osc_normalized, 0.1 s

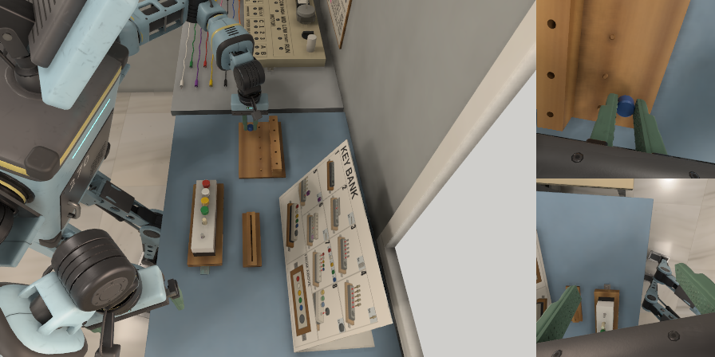R 395 -331 304, 0 -1 -100, -87 -50 0, 110. L 422 342 43, 0 0 -100, -97 -23 0, 20. Base. Camera 609 -436 920, -9 55 -83, 98 19 2

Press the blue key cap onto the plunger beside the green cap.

[0.000, 0.000, 0.000, 0.000, 0.000, 0.000, -1.00, -0.007, -0.071, 0.080, 0.000, 0.000, 0.000, 0.99, 0.000, 0.000, 0.000]
